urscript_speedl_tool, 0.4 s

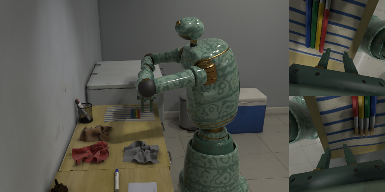R 10 683 1898, 1 100 1, -100 1 -4, 36. L -3 684 1729, 1 100 1, 100 -1 4, 36. Base. Camera 1482, -1 33 94, 100 3 0

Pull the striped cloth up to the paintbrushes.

speedl(in_tool([0.038, -0.007, 0.039, 0.00, 0.00, 0.00]), a=5) # right
rq_move(172) # right
speedl(in_tool([-0.024, 0.040, 0.031, 0.00, 0.00, 0.00]), a=5) # left
rq_move(171) # left
set_base([0.000, 0.000, 0.000])
